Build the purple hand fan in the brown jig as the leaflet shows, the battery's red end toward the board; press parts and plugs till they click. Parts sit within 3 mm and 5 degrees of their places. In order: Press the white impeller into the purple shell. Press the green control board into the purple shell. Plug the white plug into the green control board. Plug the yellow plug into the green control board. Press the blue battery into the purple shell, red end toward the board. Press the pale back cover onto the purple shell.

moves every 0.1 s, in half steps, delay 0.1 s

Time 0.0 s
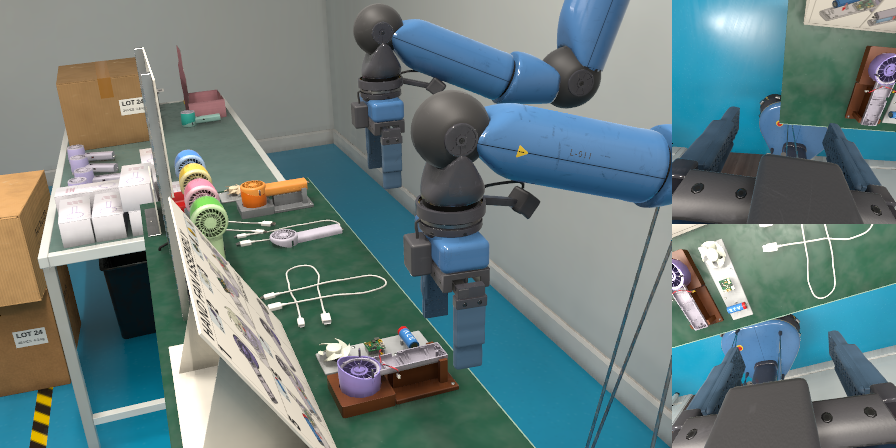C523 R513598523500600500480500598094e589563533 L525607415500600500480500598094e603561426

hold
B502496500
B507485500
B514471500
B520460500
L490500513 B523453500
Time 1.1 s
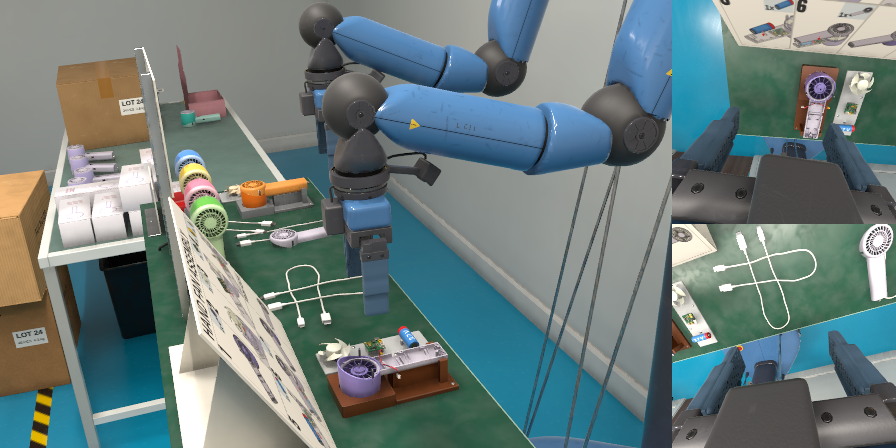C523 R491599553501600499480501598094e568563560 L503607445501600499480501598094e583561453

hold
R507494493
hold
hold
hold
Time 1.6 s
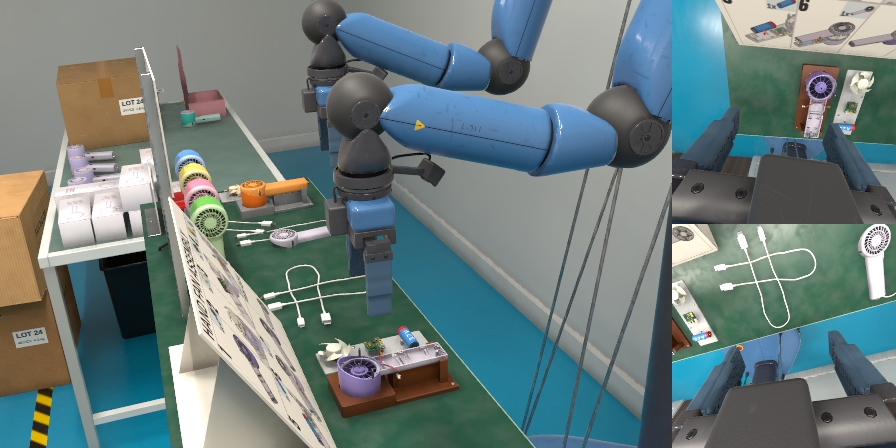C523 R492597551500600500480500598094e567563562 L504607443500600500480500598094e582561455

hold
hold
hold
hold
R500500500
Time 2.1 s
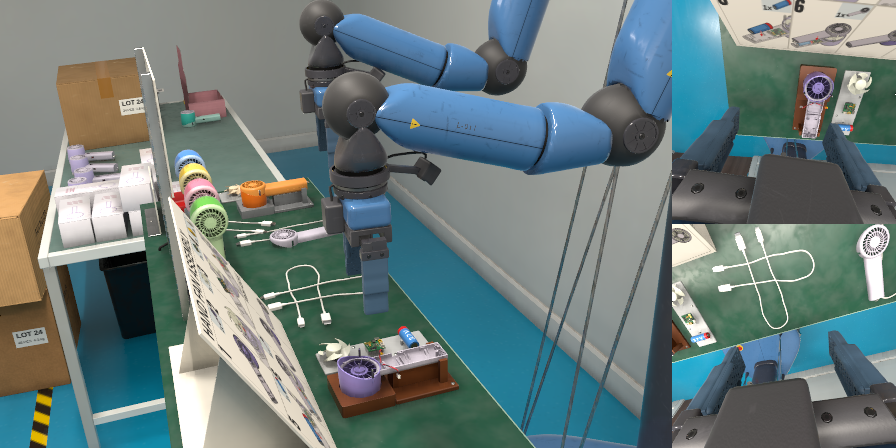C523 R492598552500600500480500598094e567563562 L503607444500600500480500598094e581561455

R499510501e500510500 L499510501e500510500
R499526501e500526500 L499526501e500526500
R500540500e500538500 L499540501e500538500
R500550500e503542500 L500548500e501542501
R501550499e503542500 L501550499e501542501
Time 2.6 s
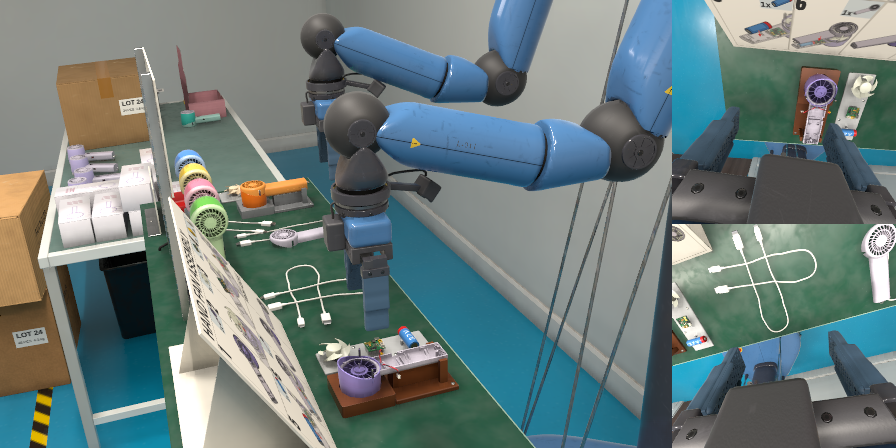C523 R491605552500600500480500598094e567568562 L503614444500600500480500598094e581566455

R501544499e501542501 L503544500e501542501
R500540500e500542500 L501540501e500542500
R500538503e500542500 L500538500e500540500
R500538503e500540500 L500538500e500540500
R500532500e497540500 L500530500e499540499
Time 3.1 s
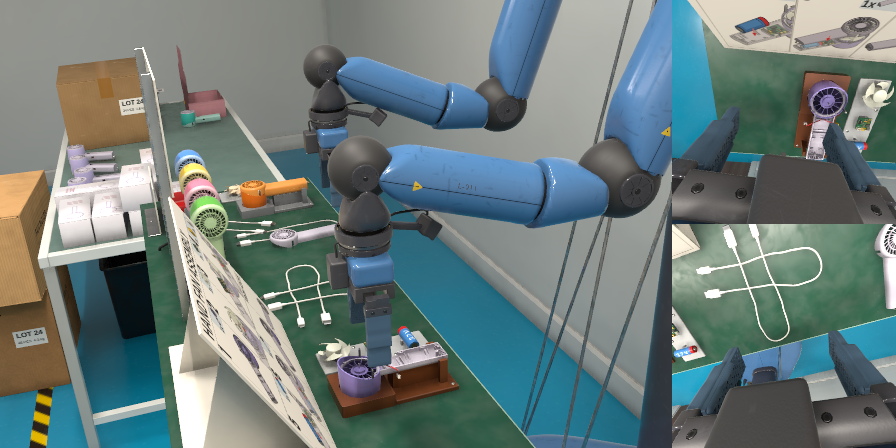C523 R492617552500600500480500598094e567580562 L503626444500600500480500598094e582578455

R501518499e496530499 L500516500e497530500
L500504500
R500498500
hold
hold
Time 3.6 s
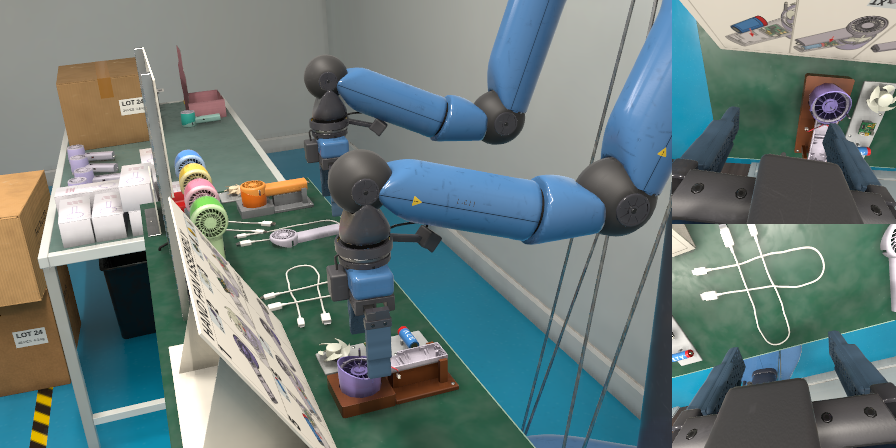C523 R491620552500600500480500598094e567586562 L503629444500600500480500598094e581584455

L499502504500498500460
L491506524500488500500
L480510550500476500500
L474514572500472500500
L468516583500472500500
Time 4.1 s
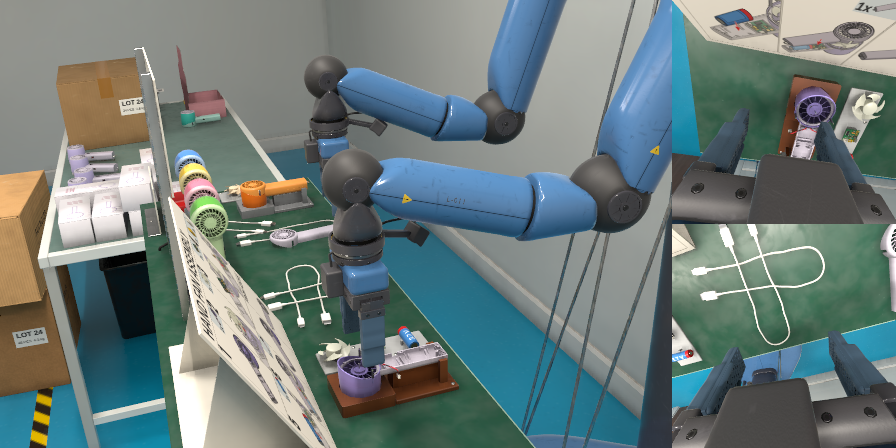C523 R492620552500600500480500598094e567586562 L500631452500600500468500595067e580583456

L466516589500472500500
L467516590501472501500
L467518587501472501500
L468522583501470501500
L476538563501470501500
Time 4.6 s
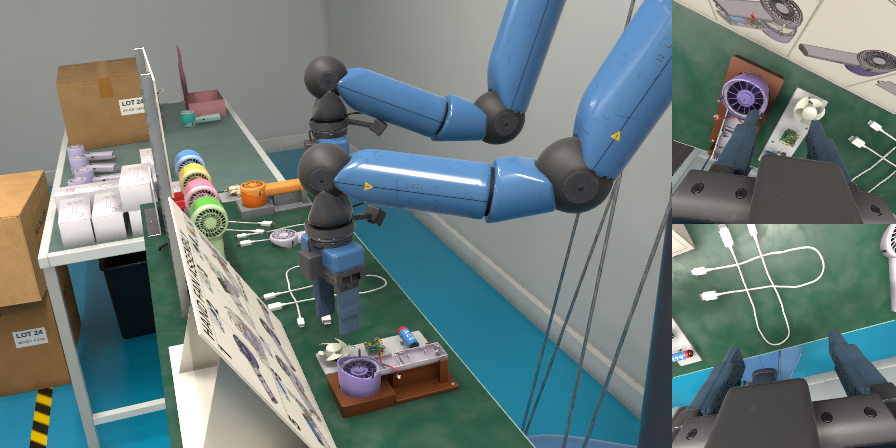C523 R492620552500600500480500598094e567586562 L491636476500600500444500583054e571579464

L486554539500472500500
L493552519500472500500
L499538504501474501500
L501522499501484501500
hold
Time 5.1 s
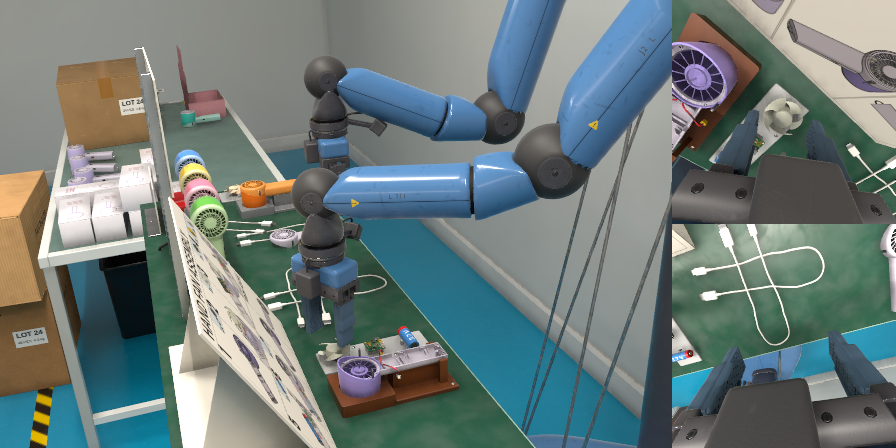C523 R491620552500600500480500598094e567586562 L489648484501600500425501566054e566576468

hold
hold
L500510500
L500520500
L500520500
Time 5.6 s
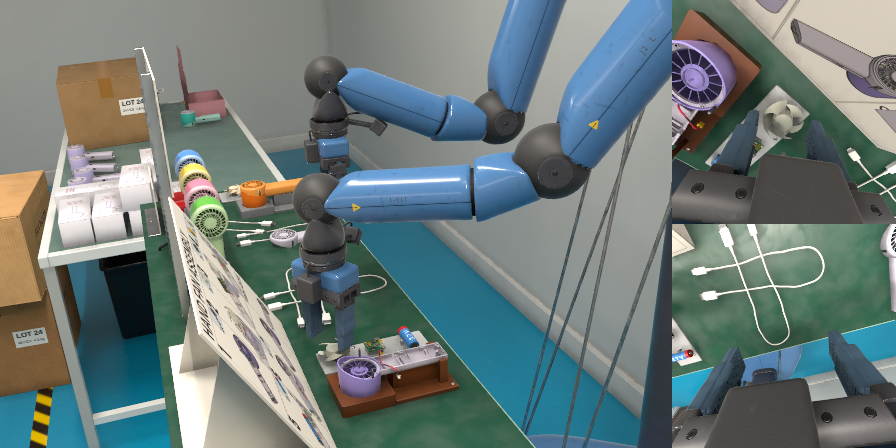C523 R492620552500600500480500598094e567586562 L489650484500600500424500565054e566576468

L500516500
L500512500500502503500
L500510500
L500506500500500500500
hold
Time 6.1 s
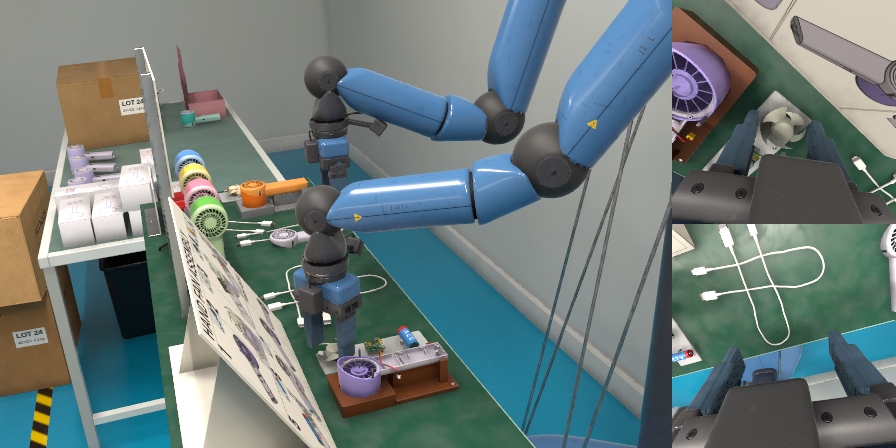C523 R492620552500600500480500598094e567586562 L489654484499600500425500566054e565576469

hold
L500498500500500500490
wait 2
L501500499
hold
L500500500
hold
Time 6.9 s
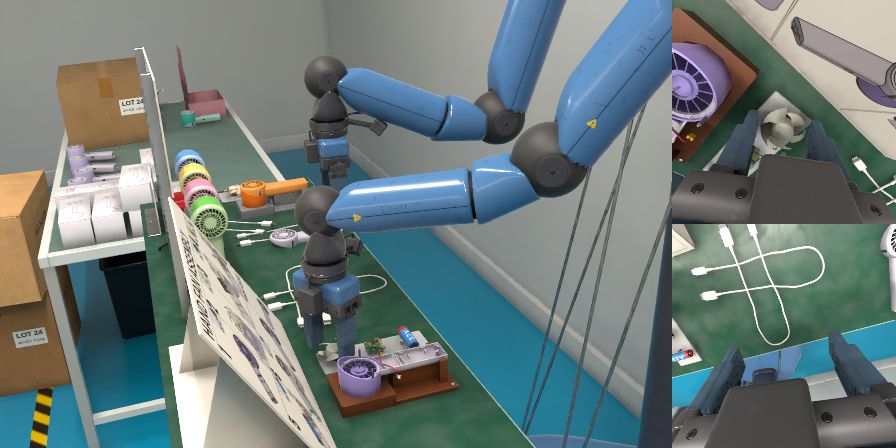C523 R492620552500600500480500598094e567586562 L489654483500600500424500565054e565575469

hold
hold
hold
L500476500500504500495
L501450499500512500500
L504430493500522500500
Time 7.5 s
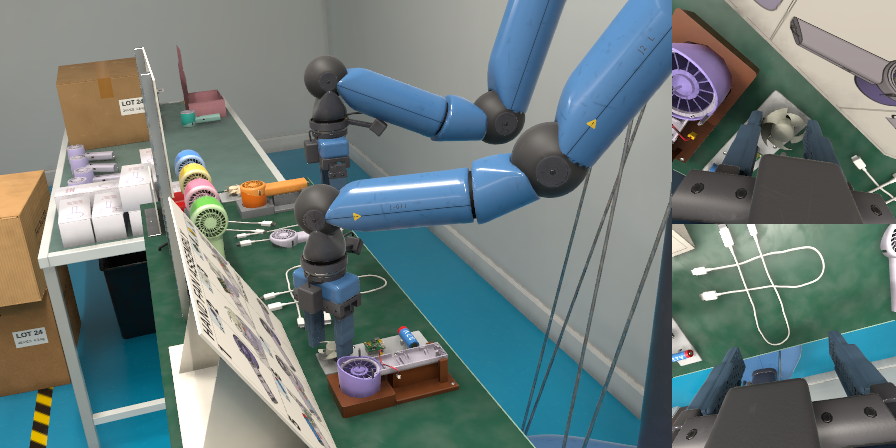C523 R491620552500600500480500598094e567586562 L488652483500600500425500566047e565576468

L509424481500532500500
L521446454499536499500
L533480427499536499500
L534500417500536500500
L530506424499536499500
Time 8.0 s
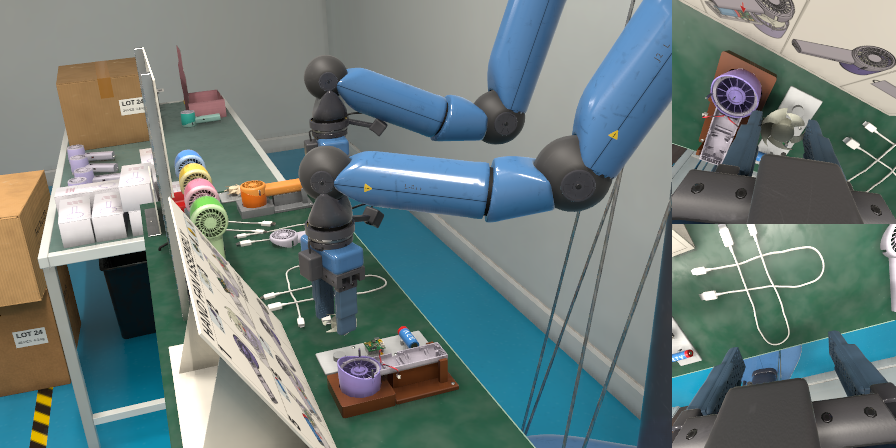C523 R492620552500600500480500598094e567586562 L493637474499600500447499585047e573580464

L521516448499530499500
L513524474499524499500
L505516491
L501504499500504500500
hold
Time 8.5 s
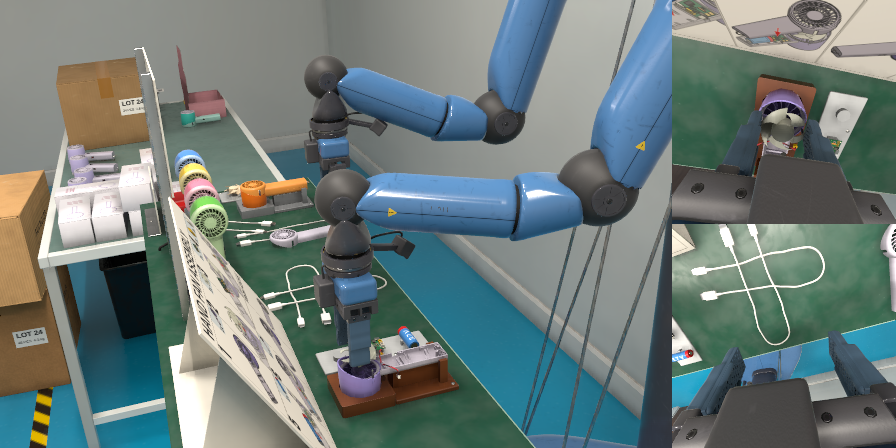C523 R492620552500600500480500598094e567586562 L498641462500600500470500595047e578582460

hold
L501506499
L503512497
L501514499
L500512500
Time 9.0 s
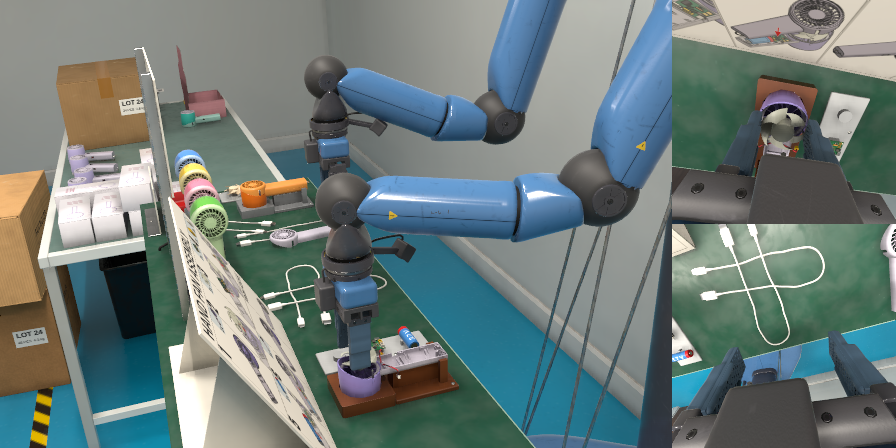C523 R492620552500600500480500598094e567586562 L498642461500600500470500595047e578583460

L500510500
L500508500
L500508500
L500508500
hold
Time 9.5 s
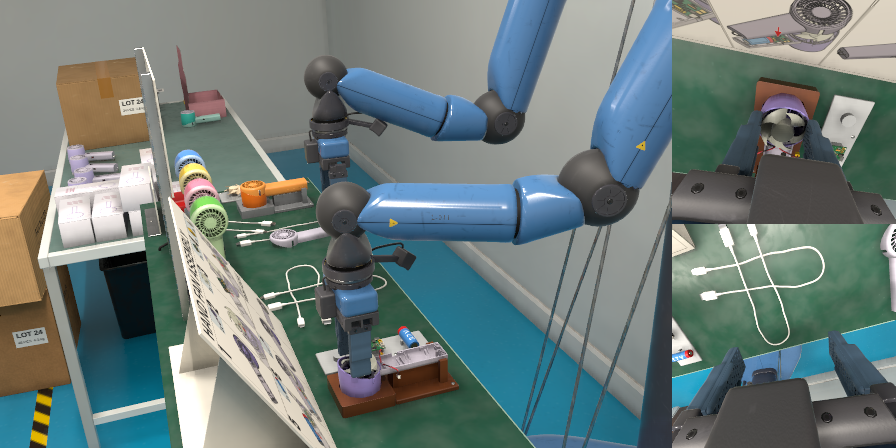C523 R492620552500600500480500598094e567586562 L498645461500600500470500595047e578582460

hold
hold
L500504500
L500500500500500500514
L500500500500500500506
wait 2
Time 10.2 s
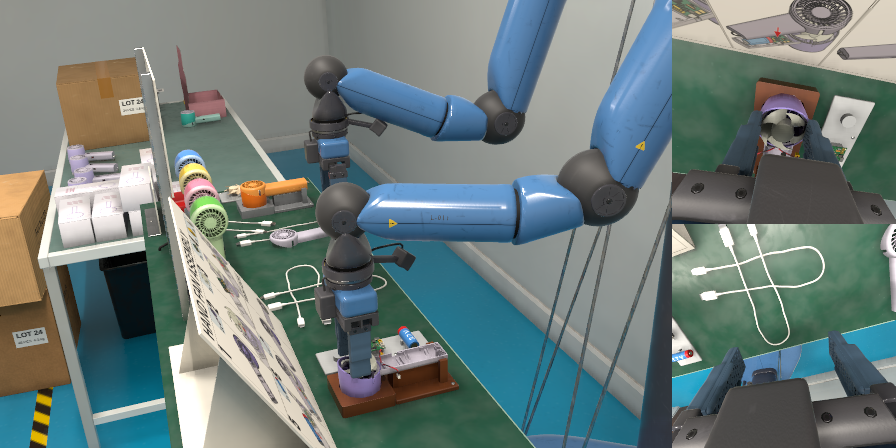C523 R492620552500600500480500598094e567586562 L498645461500600500470500595047e578582460

hold
hold
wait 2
L503490500
L503482500500498500500
L501478501500488500500
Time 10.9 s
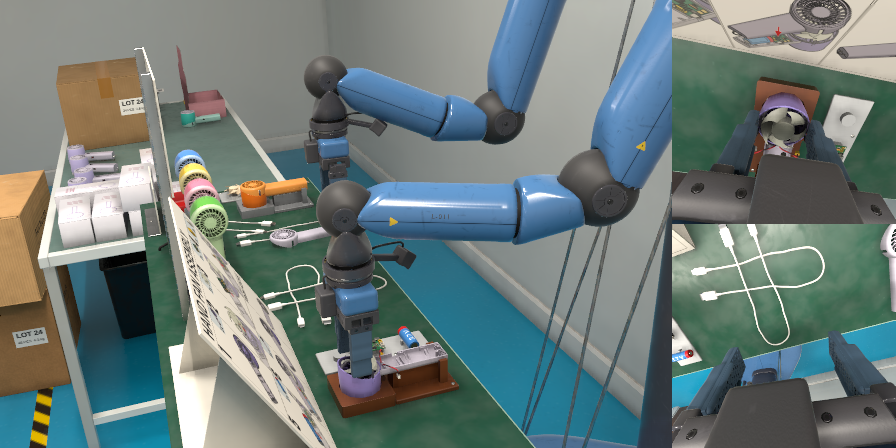C523 R491620552500600500480500598094e567586562 L498644461500600500470500595053e578583460

L502478504500476500461
L503482511500470500500
L508490521500466500500
L511496529500466500500
L512498534500466500500
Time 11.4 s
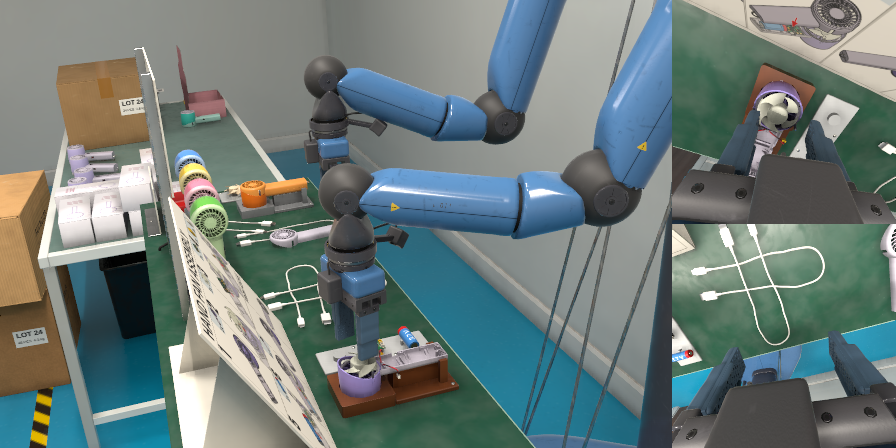C523 R491620552500600500480500598094e567586562 L499640465500600500447500585045e579583461

L512500534500466500500
L512502534500466500500
L514502535500466500500
L514502535500466500500
L512502534501466499500
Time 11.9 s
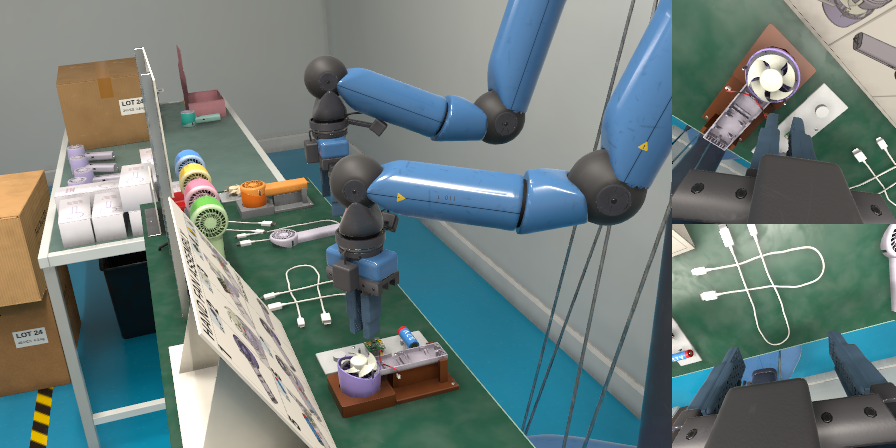C523 R492620552500600500480500598094e567586562 L502640473500600499424500565014e582584463

L512502534503466500500
L512502534501466501500
L514502535500466500500
L512504534500466500500
L511506532500466500500
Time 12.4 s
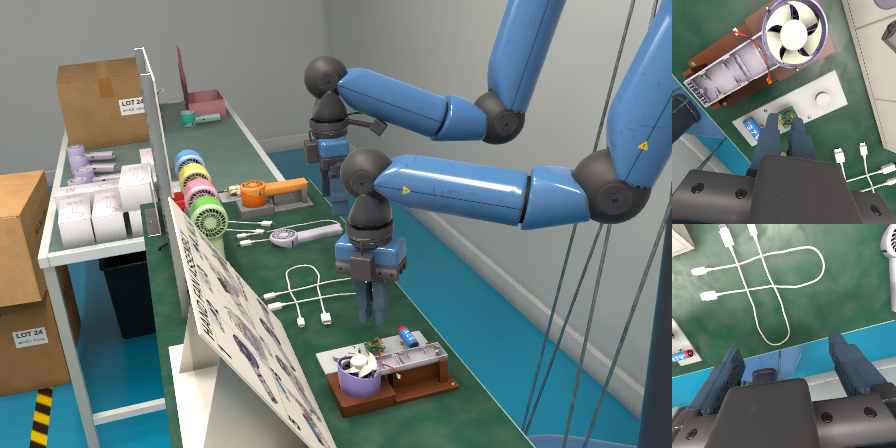C523 R492620552500600500480500598094e567586562 L506641484500600500406500534014e584585466

L511510527500466500500
L509516520500466500500
L505520513500466500500
L500520506500466500500
L500518500500466500500
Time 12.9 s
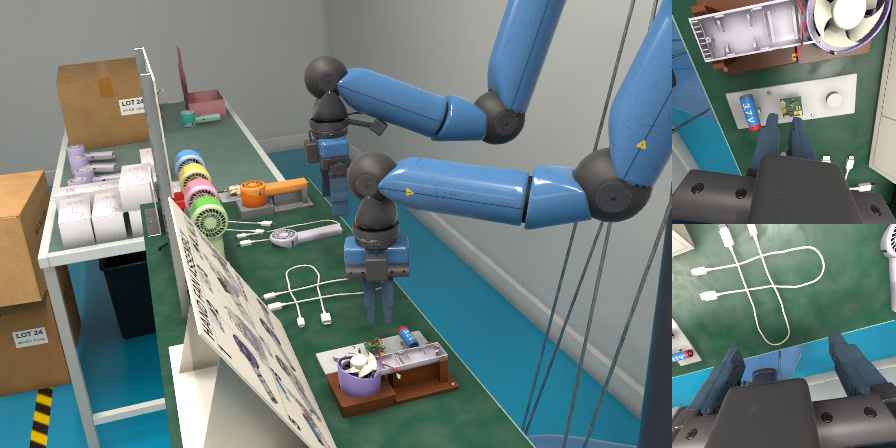C523 R492620552500600500480500598094e567586562 L508645490500600499400500501014e585585467

L500514500501468501500
L500512500501466501500
L500508500500468500500
L500504500500482500500
L501502501500494500500
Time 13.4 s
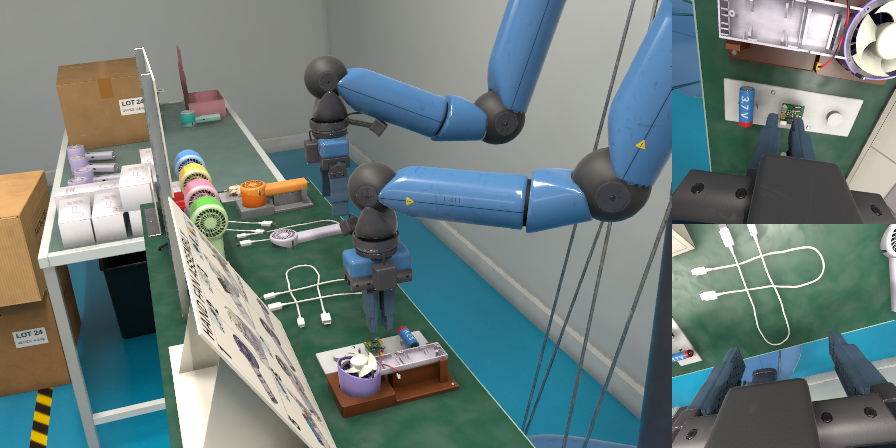C523 R492620552500600500480500598094e567586562 L508648490500600500404500471014e585585467

L503500500
hold
L500502500
L500510500
L501518499
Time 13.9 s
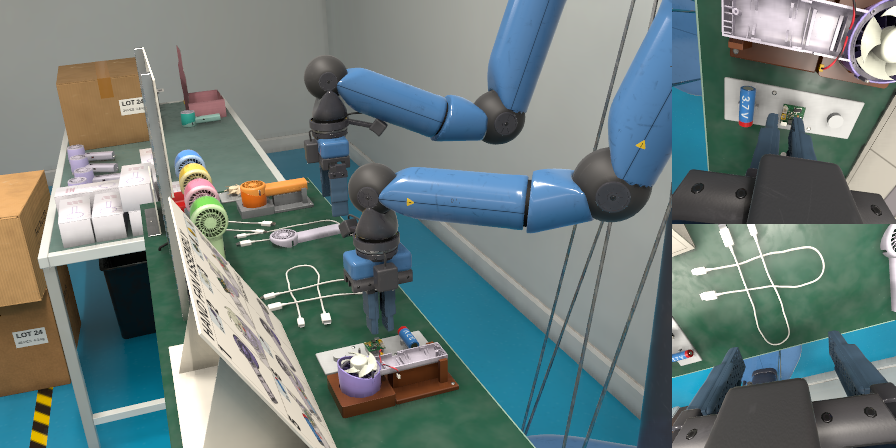C523 R492620552500600500480500598094e567586562 L508649490500600500405500470014e585585467

L501522499
L500520500
L499514501
L500510500
L500506500
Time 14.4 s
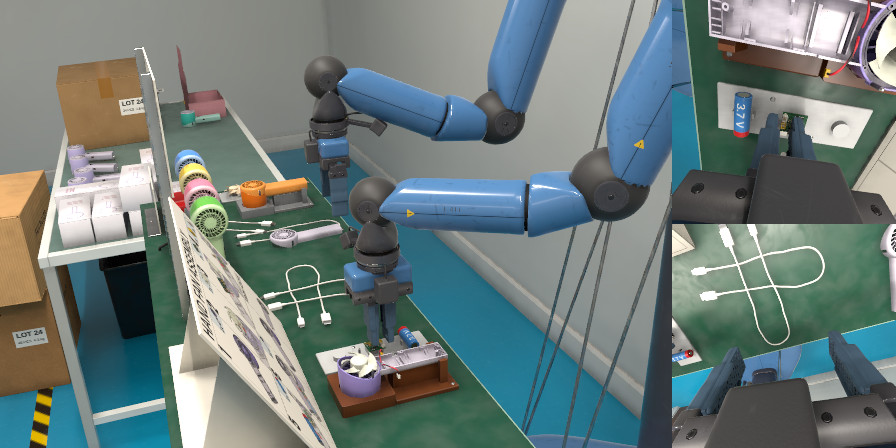C523 R492620552500600500480500598094e567586562 L508654490500600500405500470014e584585468

L500504500
hold
hold
L500500500500500500486
hold
hold
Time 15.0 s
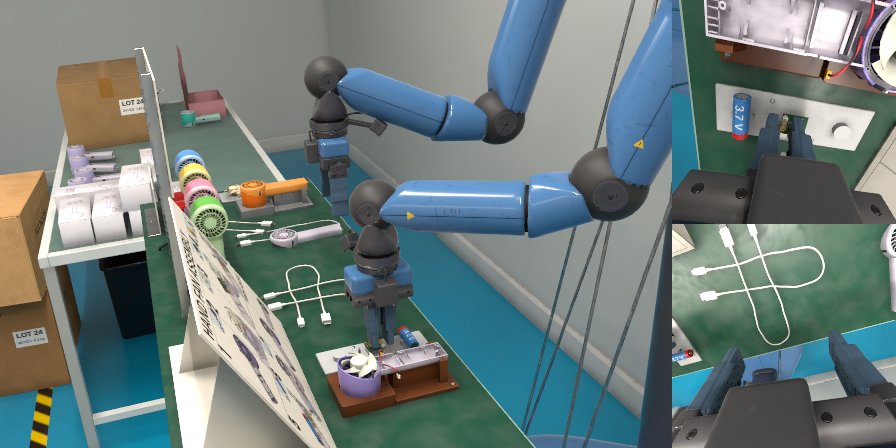C523 R492620552500600500480500598094e567586562 L508655490500600500405500470014e584584468

hold
hold
hold
L501480499
L501458499
L504438487
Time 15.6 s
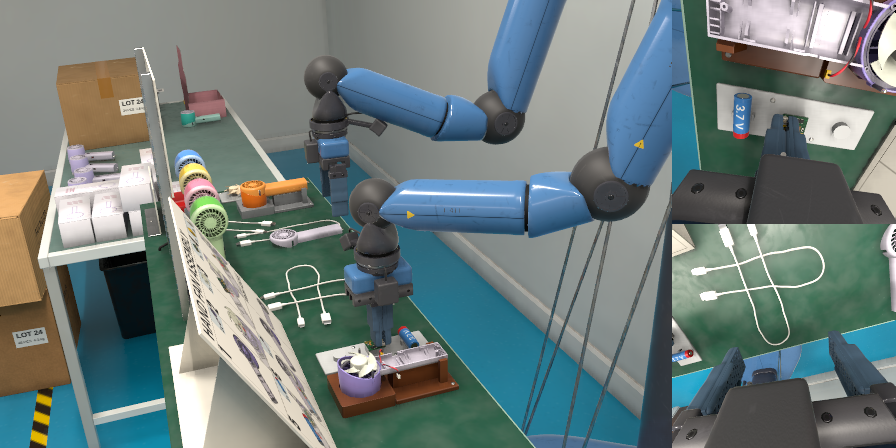C523 R491620552500600500480500598094e567586562 L508653489500600500405500470004e584585467

L509432473
L515456446
L522486422
L523504417
L519508427
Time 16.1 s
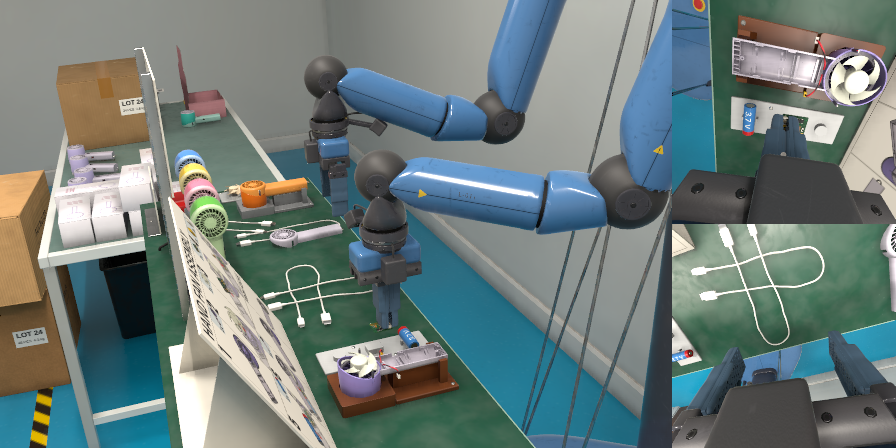C523 R492620552500600500480500598094e567586562 L511641478500600500405500470004e590586463

L513516452
L508522477
L503514491
hold
L500500500
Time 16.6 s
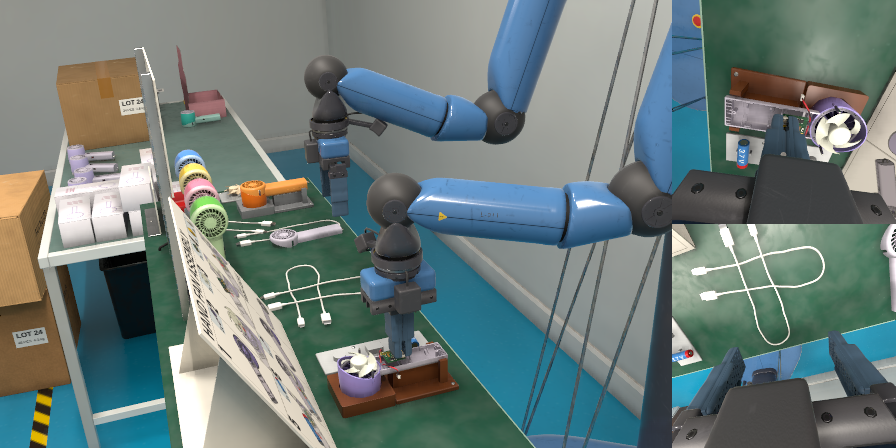C523 R492620552500600500480500598094e567586562 L514645467500600500405500470004e594588461

hold
L500502500
L500506500
L500512500
L500512500
L500510500
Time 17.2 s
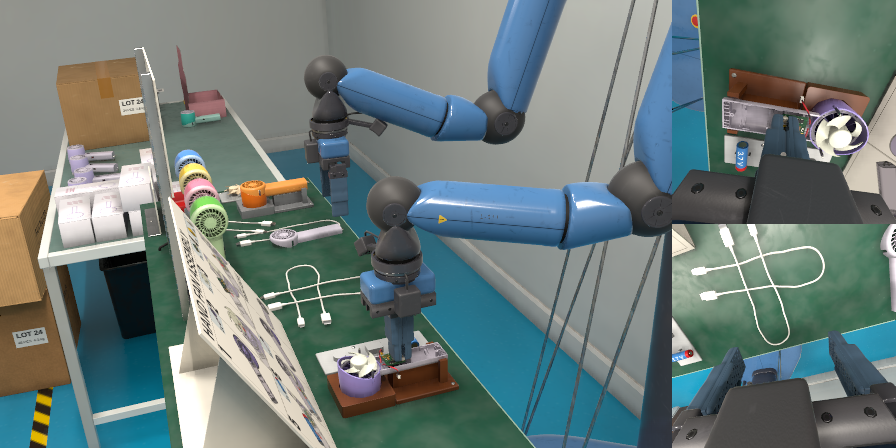C523 R492620552500600500480500598094e567586562 L514647467500600500405500470004e594587461

L500508500
L500508500
L500508500
L500508500
L500508500
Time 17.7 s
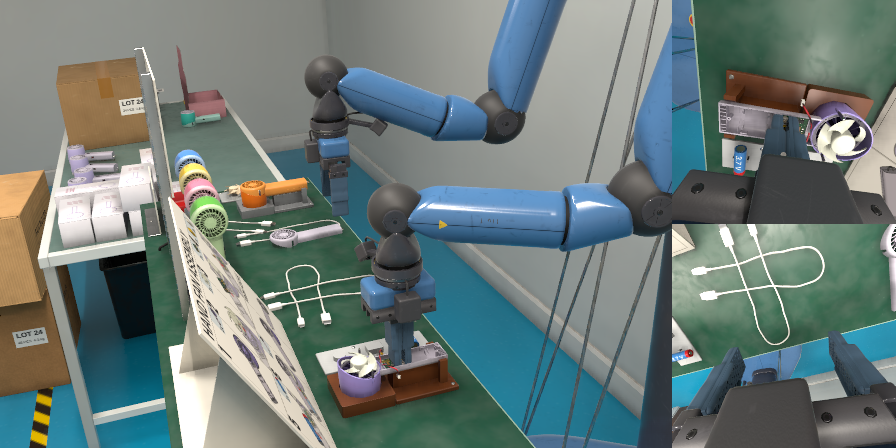C523 R492620552500600500480500598094e567586562 L514648467500600500405500470004e594587461

hold
hold
L501504499
L501502499500500500515
L500500500500500500504
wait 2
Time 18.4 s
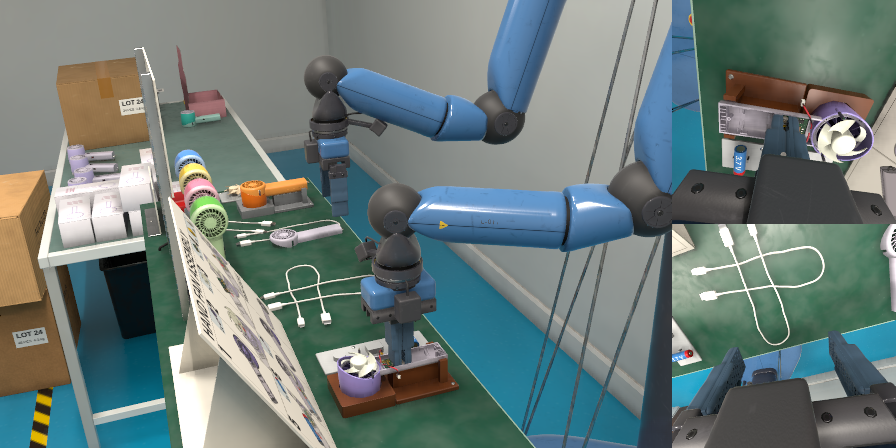C523 R492620552500600500480500598094e567586562 L514648467500600500405500470009e594588461

hold
hold
hold
hold
L501492499
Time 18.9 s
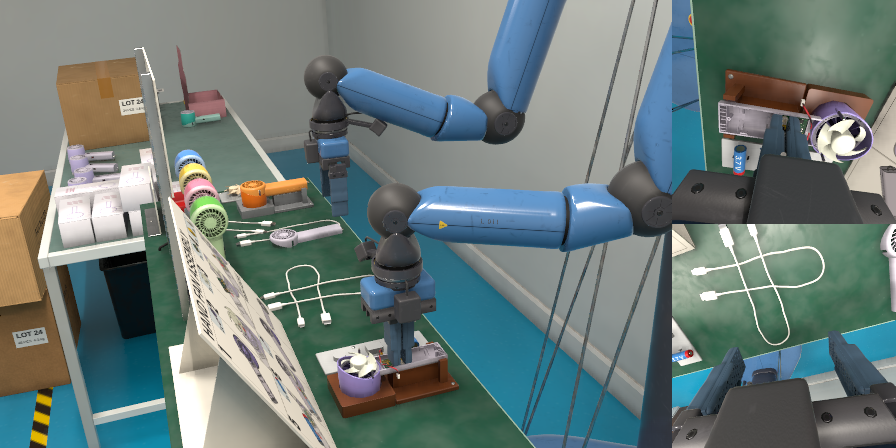C523 R491620552500600500480500598094e567586562 L514648467500600500405499470006e594588461

L503484497499500499505
L501478487494500497500
L499478475487500496500
L499486460484500496500
L499496452484500493500
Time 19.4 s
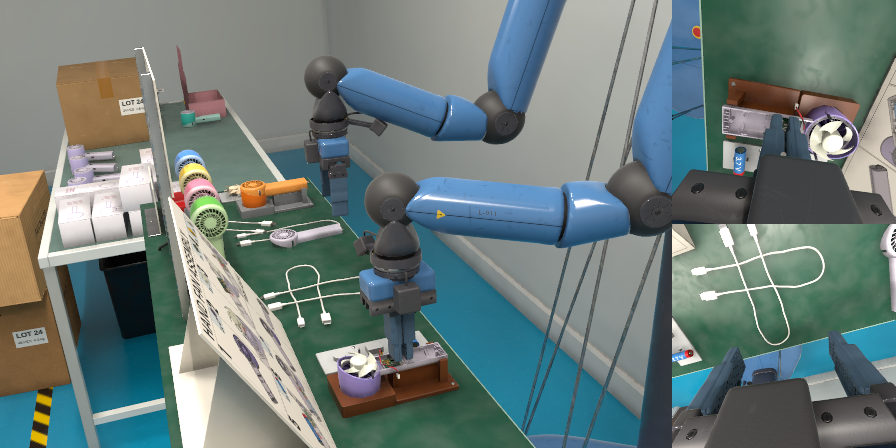C523 R492620552500600500480500598094e567586562 L514644462502600493405500470010e593587461

L499504460484500493500
L499508475484500496500
L501504487
hold
hold
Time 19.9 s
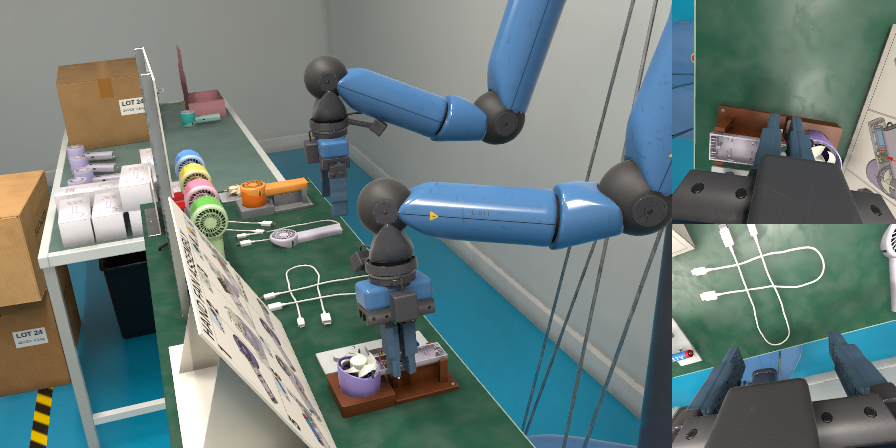C523 R491620552500600500480500598094e567586562 L514645455505598482405500470011e591587461

L500500500
L500502500
L500508500499500499500
L499514501
L499512501
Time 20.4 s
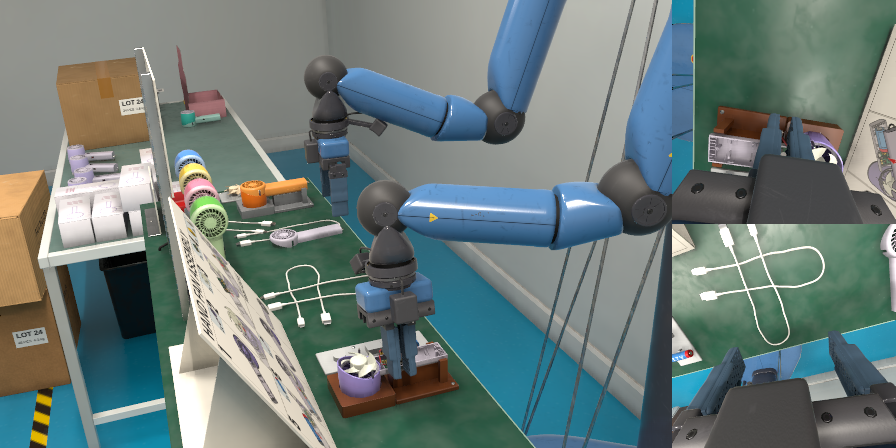C523 R492620552500600500480500598094e567586562 L514646455506598481405500470011e591587461

L500510500
L500506500
L500504500
hold
hold
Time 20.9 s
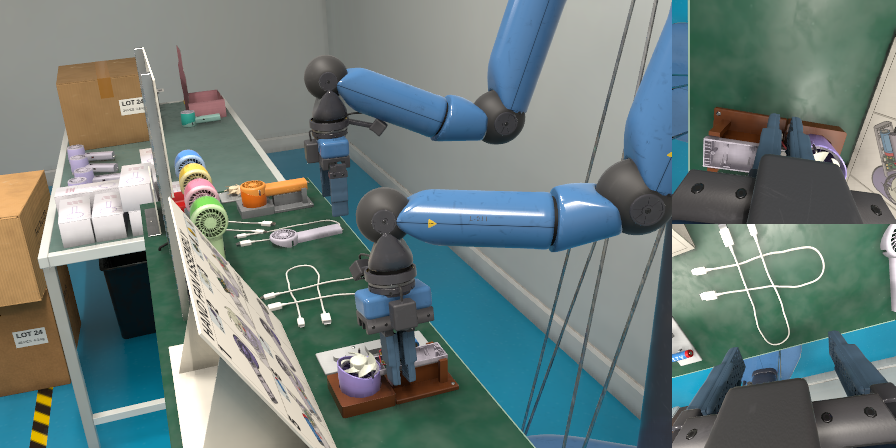C523 R492620552500600500480500598094e567586562 L514648455506598481405500470011e590587461

hold
hold
hold
L503498500500500500489
hold
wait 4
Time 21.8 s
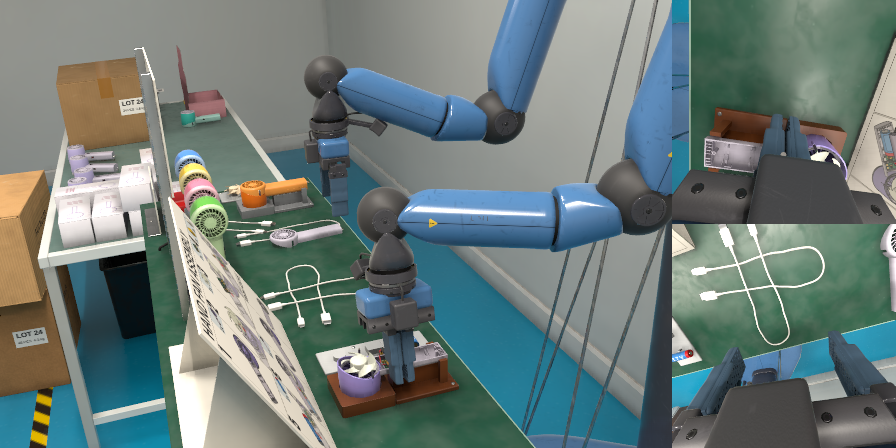C523 R492620552500600500480500598094e567586562 L514648455506598481404500470003e591587461

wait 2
L500494500
L500490500
L500488503
L503488506
L506492511
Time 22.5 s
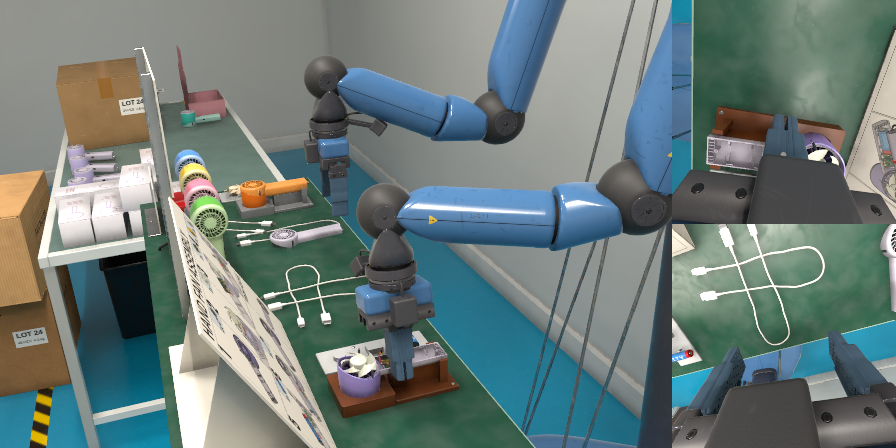C523 R492620552500600500480500598094e567586562 L514647455506598481405500470002e591587461

L508496515
L506498520
L505500521
L502500518
L502500516
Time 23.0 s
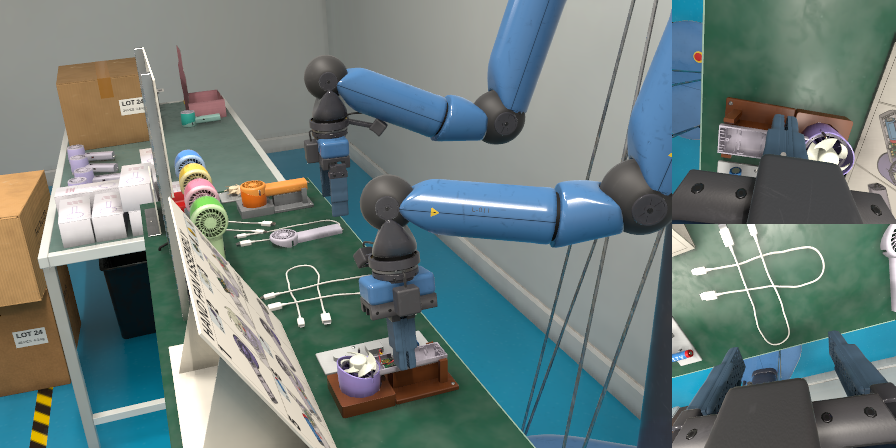C523 R492620552500600500480500598094e567586562 L516645459506598481404500470002e592587462

L500502511
L499502507
L500500503
L501500499
hold
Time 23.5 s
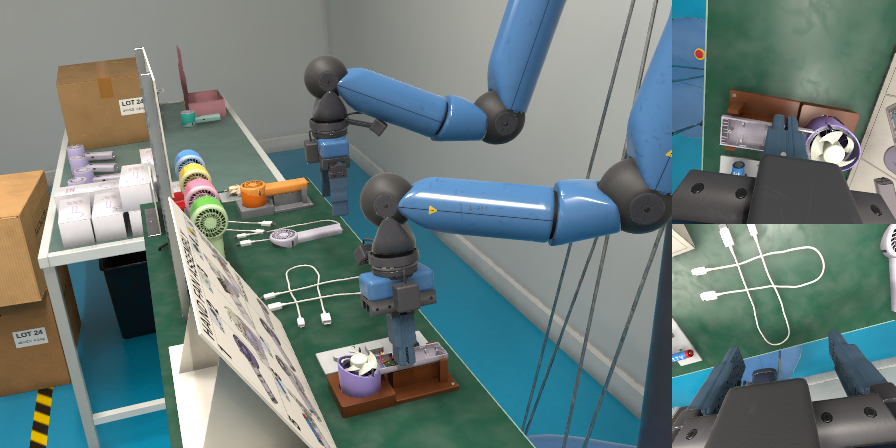C523 R492620552500600500480500598094e567586562 L516646462506598481405500470002e592587462

L501500499
hold
hold
L500502500
hold
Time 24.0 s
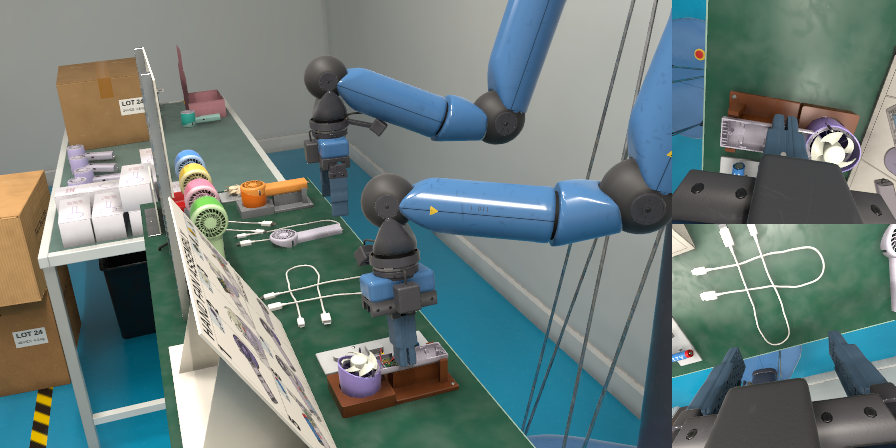C523 R492620552500600500480500598094e567586562 L516646462506598481405500470002e592587462

L501502501
L501504501
L500504500
L500504500
L500506500
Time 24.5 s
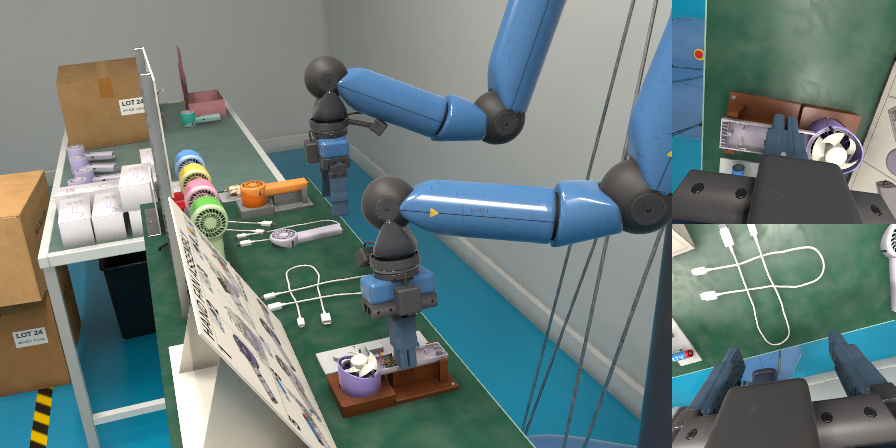C523 R492620552500600500480500598094e567586562 L516647462506598481405500470002e592587462

L500508500
hold
hold
L500504500
L500502500500500500515
L500500500500500500506
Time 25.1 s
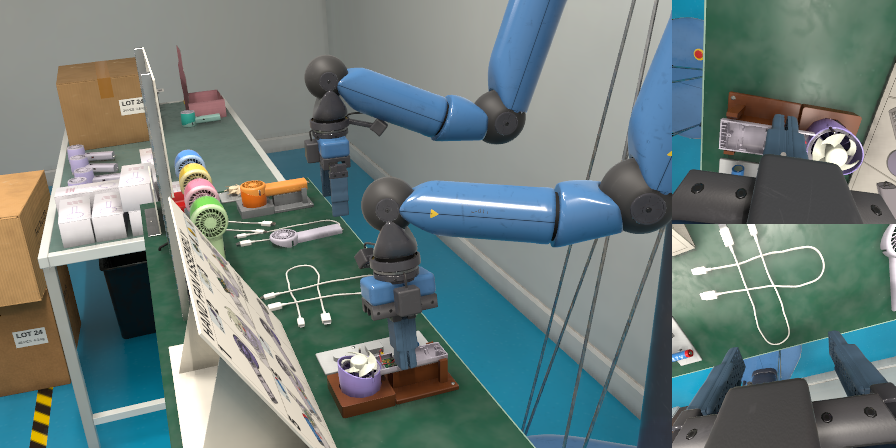C523 R492620552500600500480500598094e567586562 L516647462506598481405500470002e592587462

hold
hold
hold
hold
hold
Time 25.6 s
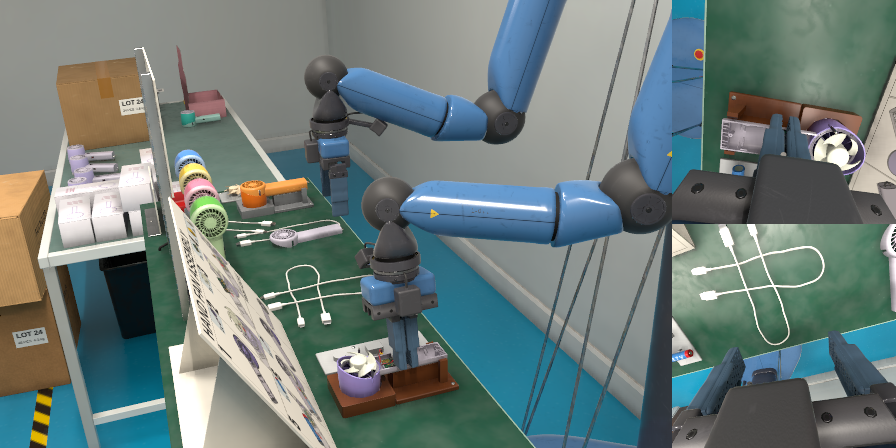C523 R492620552500600500480500598094e567586562 L516647462506598481404500470006e592587462

hold
hold
hold
L503492497
L503484494501500501500
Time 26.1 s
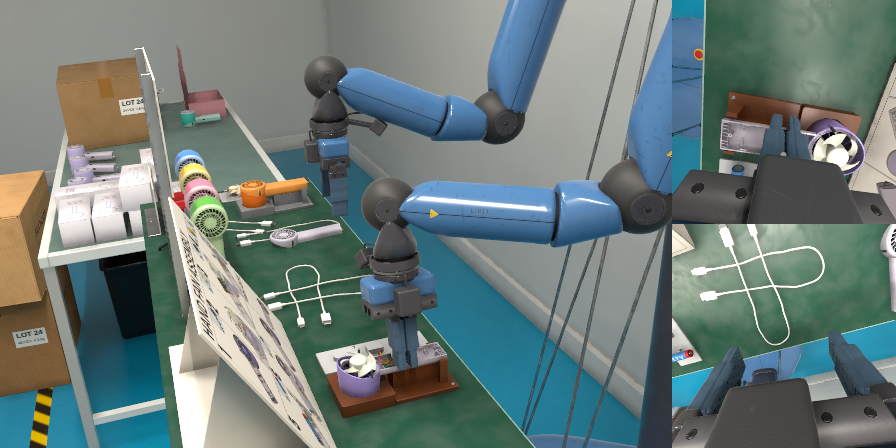C523 R492620552500600500480500598094e567586562 L516647462506598481404500470006e592587462

L501484496510506504500
L500488500520512505500
L500490500524514506500
L501490499523520505500
L500494500513552501500
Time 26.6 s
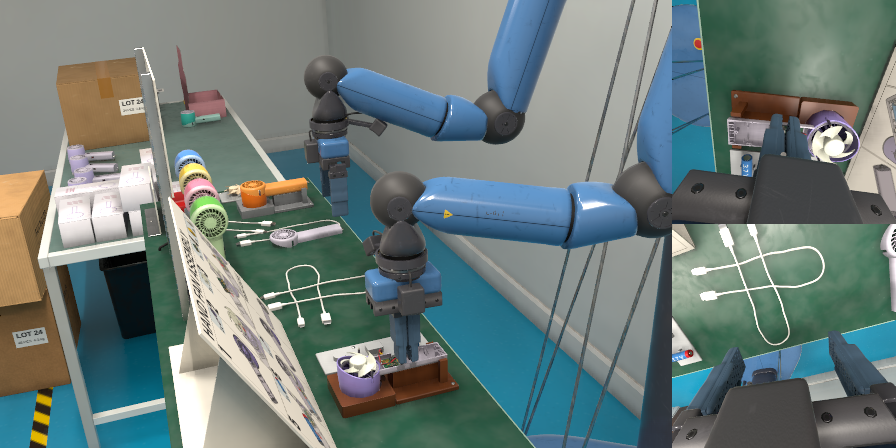C523 R492620552500600500480500598094e567586562 L516643461501600496402500479006e595588460

L499498501506588500500
L500500500501604499500
L500500500500606500500
L500500500500608500500
L500500500500608500500
